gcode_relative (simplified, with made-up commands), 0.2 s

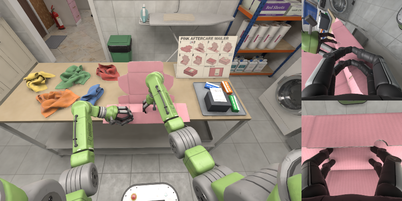R 567 -49 837, 1 0 -100, 4 100 1, 93, tips 19 -54 147, 18 55 147, -18 54 146, -18 -54 146. L 496 91 874, 12 -82 -56, -46 45 -76, 0, tips 18 6 142, 18 -3 144, -18 -5 141, -18 4 141. Base. Head -3 52. Camera 104 -4 1513, 62 -4 -78, -6 -100 0

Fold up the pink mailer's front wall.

T1 G91 G1 X0.0 Y0.0 Z0.0 A0.0 B0.0 C0.0 S91.8
T1 M100 (index) 0.0 -1.2 0.0
T2 G91 G1 X0.3 Y-0.1 Z0.1
T2 M100 (thumb) 0.0 19.3 13.3
T2 M100 (index) 0.0 -24.9 23.4
T2 M100 (middle) 0.0 -23.2 21.8
T2 M100 (ring) 0.0 23.0 22.1
